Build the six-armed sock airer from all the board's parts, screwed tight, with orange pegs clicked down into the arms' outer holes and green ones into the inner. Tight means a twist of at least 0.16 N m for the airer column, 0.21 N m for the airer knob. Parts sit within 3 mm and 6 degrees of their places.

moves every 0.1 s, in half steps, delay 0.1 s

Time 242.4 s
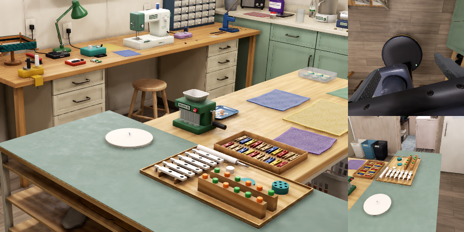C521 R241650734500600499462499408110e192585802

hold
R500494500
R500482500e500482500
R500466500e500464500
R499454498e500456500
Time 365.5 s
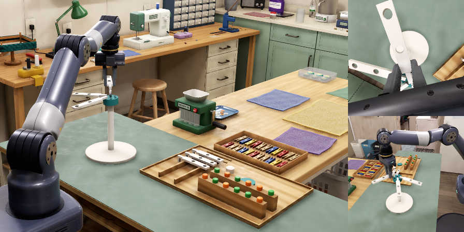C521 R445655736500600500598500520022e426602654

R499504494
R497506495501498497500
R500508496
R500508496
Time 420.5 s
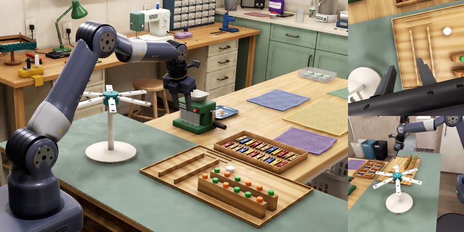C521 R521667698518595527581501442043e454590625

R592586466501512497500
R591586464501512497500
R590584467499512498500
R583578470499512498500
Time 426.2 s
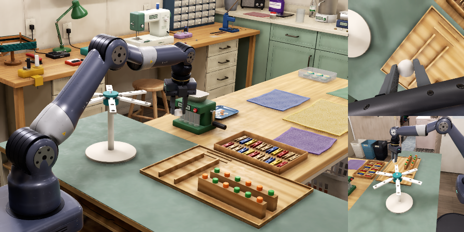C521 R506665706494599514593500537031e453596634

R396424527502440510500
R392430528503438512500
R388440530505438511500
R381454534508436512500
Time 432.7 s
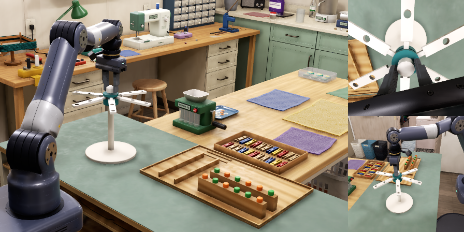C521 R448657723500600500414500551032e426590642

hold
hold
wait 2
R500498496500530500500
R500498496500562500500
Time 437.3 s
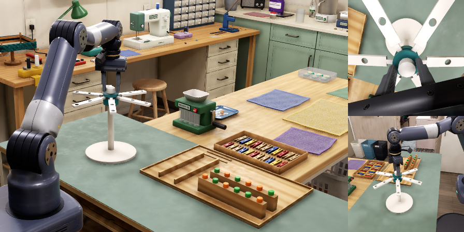C521 R448657723500600500400500503040e426589641

R499498498500426500500
R501498497500402500500
R500498496500388500500
R500498496500386500500
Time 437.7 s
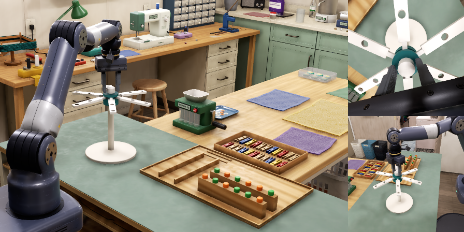C521 R448657723501600500412500452040e426590642

R501498497500382500500
R501498497500380500500
R501498497501382502500
R500498496501382502500
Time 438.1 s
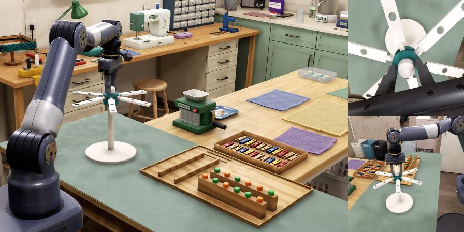C521 R448657723501600500479500402040e426590642

R500498496500382500500
R501498497500382500500
R499498498500382500500
R501498497500382500500
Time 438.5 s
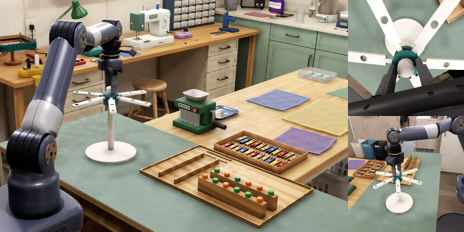C521 R448657723500600500570500429040e426590642

R500498496500382500500
R500498496501382502500
R501498497501382502500
R501498497500382500500
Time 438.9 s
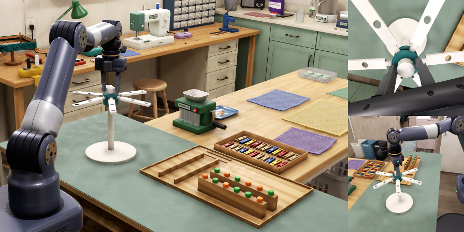C521 R448657723500600500600500498040e426590641

R501498497502384499500
R498498496502380499500
R500498496500382500500
R501498497500382500500
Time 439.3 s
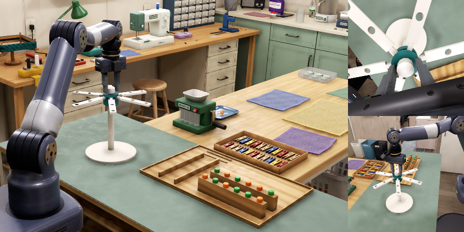C521 R447657723501600500556499583040e426590641

R501498497500384500500
R501498497500384500500
R501498497500384500500
R501498497500382500500
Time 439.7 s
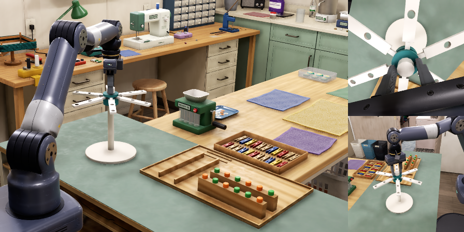C521 R448657723501600500473500596040e426590642

R500498496501392502500
R500498496501412502500
R500498496502440499460
R499498498502474499500
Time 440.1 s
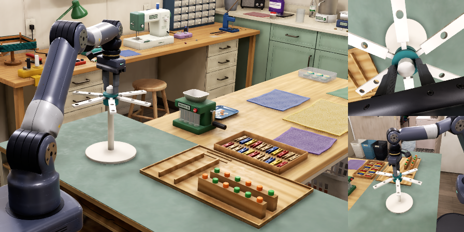C521 R448657723500600500419500558040e426590642

R499498498500494500500
R501498497
hold
hold
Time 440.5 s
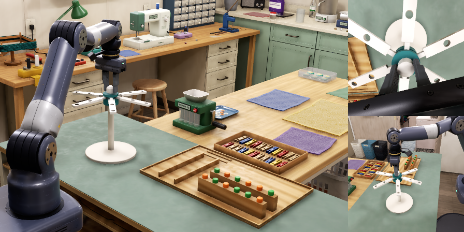C521 R448657723501600500412500548031e426590642

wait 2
R501498497500528500500
R501498497500562500500
R501498497500590500500
R501498497500608500500
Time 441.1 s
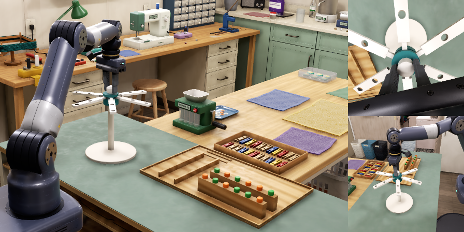C521 R448657723500600500425500566031e426590642

R501498497500614500500
R501498497500616500500
R501498497500618500500
R501498497500618500500
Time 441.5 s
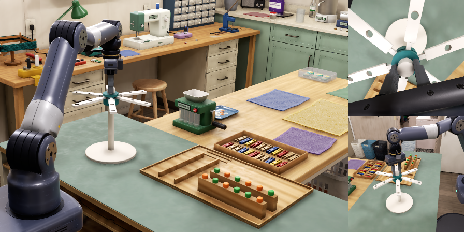C521 R448657723500600500498500600031e426590641

R501498497500618500500
R501498497500618500500
R501498497500618500500
R501498497500618500500
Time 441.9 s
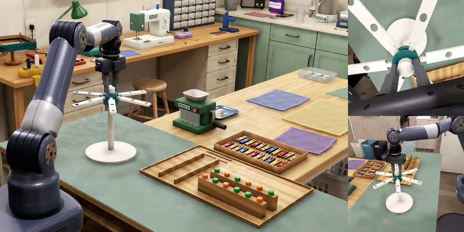C521 R448657723500600500576500565031e426590641

R501498497500616500500
R501498497500618500500
R501498497500616500500
R501498497500618500500
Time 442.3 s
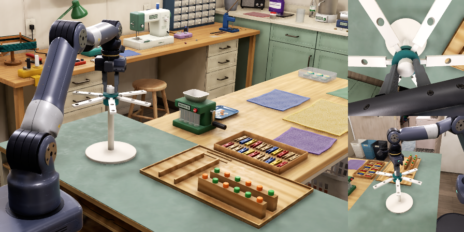C521 R447657723500600500599500484031e426589641

R501498497500618500500
R501498497500618500500
R501498497500620500500
R501498497500618500500
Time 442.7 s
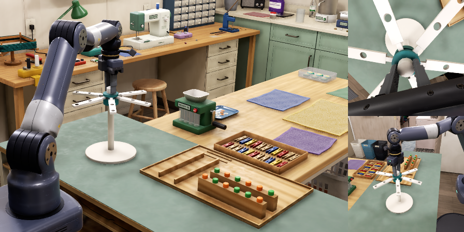C521 R447657723500600500550500413031e426589641

R503498496500616500500
R503498496500616500500
R501498497500618500500
R501498497500618500500
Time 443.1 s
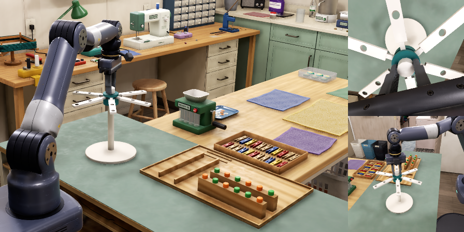C521 R447657723500600500455500411031e426589641

R501498497500618500500
R503498496500614500500
R503498496500600500500
R501498497500578500500
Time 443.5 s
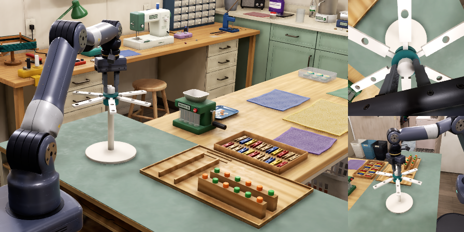C521 R447657723501600500406501465031e426590641

R501498497500544500500
hold
hold
hold
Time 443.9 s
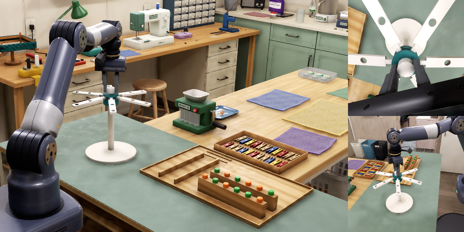C521 R447657723501600500400501502031e426590641

R501498497500500500510
hold
hold
R500498496
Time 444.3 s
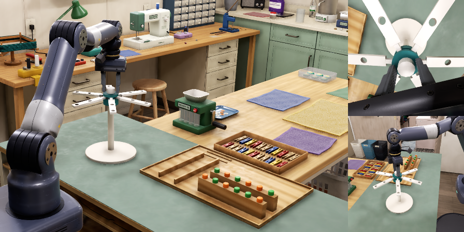C521 R448657723501600500400501502041e426590642

R500498496500484500500
R500498496500456500500
R501498497500426500500
R501498497501402502500
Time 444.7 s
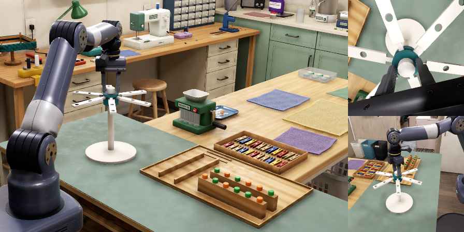C521 R448657723501600500402501480041e426590642

R501498497501386502500
R500498496500382500500
R500498496500384500500
R499498498500382500500
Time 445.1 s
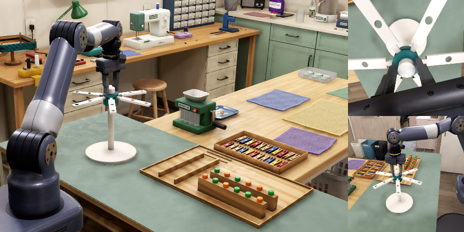C521 R448657723501600500449500414041e426590642

R501498497501382502500
R501498497501384502500
R500498496500382500500
R500498496502380499500
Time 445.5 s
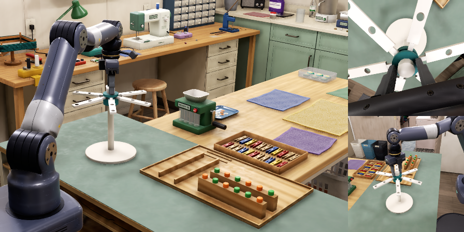C521 R448657723500600500543500410041e426590642

R501498497500380500500
R501498497500384500500
R499500498500384500500
R500498496501384502500
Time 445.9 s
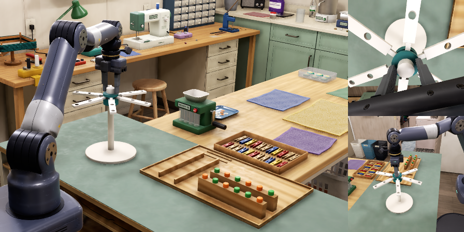C521 R448657723501600500597499476041e426590642

R500498496500382500500
R501498497500382500500
R499498498500384500500
R501498497500382500500
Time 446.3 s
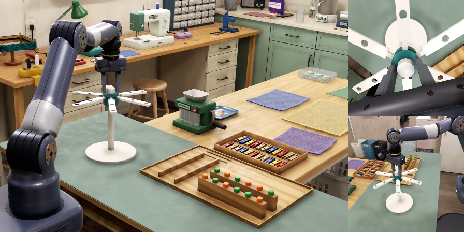C521 R448657723500600500587500550041e426590642

R500496496500380500500
R500496496501382502500
R501498497501384502500
R501498497502384499500
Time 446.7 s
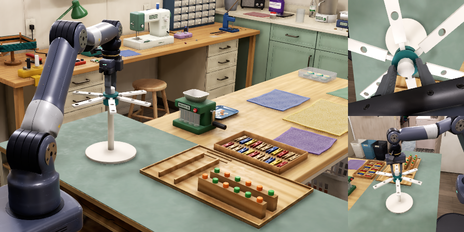C521 R448657723500600500516500599041e426590642

R501498497502382499500
R500498496500382500500
R501500497500394500500
R501498497500412500500
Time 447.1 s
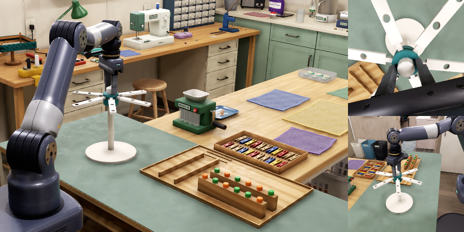C521 R448657723501600500428501569041e426590642

R501498497500442500460
R500498496500474500500
hold
hold
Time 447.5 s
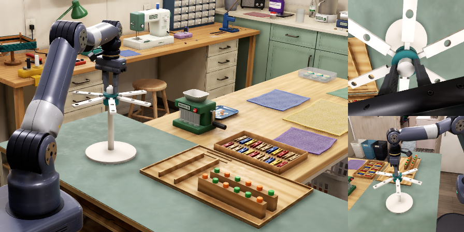C521 R448657723501600500412501548031e426590642

hold
hold
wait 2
R501498497501530502500
R501498497500562500500
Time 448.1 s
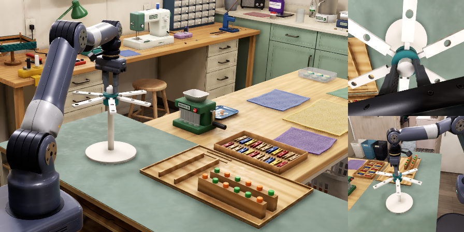C521 R448657723501600500417501555031e426590642

R500498496500588500500
R500498496502606499500
R501498497502614499500
R501498497500618500500
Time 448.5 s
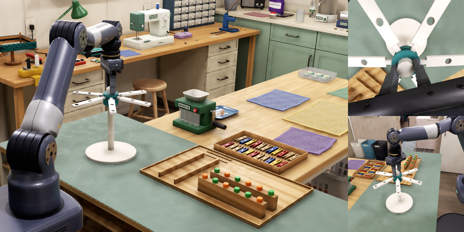C521 R448657723501600500476500597031e426590642

R501498497500620500500
R501498497500618500500
R501498497500616500500
R501498497500618500500
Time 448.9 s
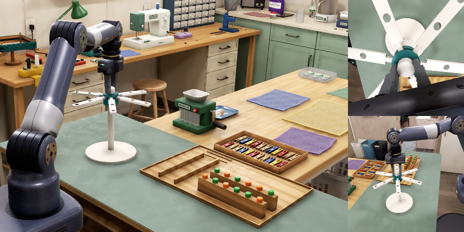C521 R448657723500600500550500586031e426590642

R501498497500620500500
R501498497500620500500
R501498497499618498500
R501498497499616498500
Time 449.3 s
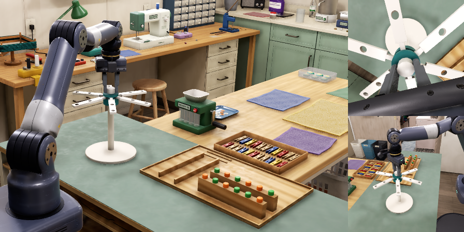C521 R447657723500600500599500516031e426590641

R502498499500618500500
R502498499500616500500
R502498499500616500500
R502498499500618500500
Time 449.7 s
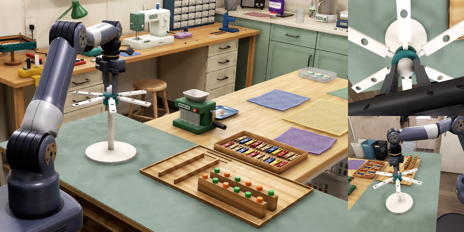C521 R447658723500600500576500434031e426590641

R504498498500618500500
R503498496500616500500
R503498496500618500500
R503498496500618500500
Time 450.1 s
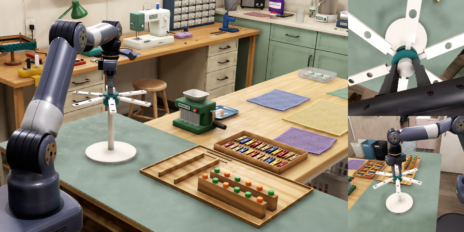C521 R447658723500600501497501400031e426589641

R503498496498618501500
R503498496498618501500
R503498496498620501500
R503498496498616501500
